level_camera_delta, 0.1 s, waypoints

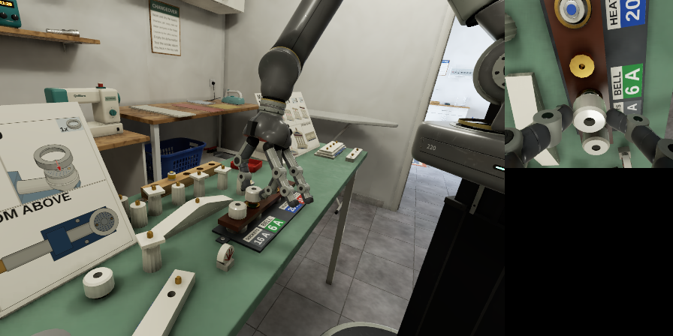R 23 255 569, -14 98 -16, 73 0 -68, 34, tips 0 -29 176, 30 126 156, 0 29 177, -30 126 156. Base. Camera 340, 2 34 94, 100 -7 0

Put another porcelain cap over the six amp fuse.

R500507500500500500486t500511497i500500500m500486496r500502498 B500500500
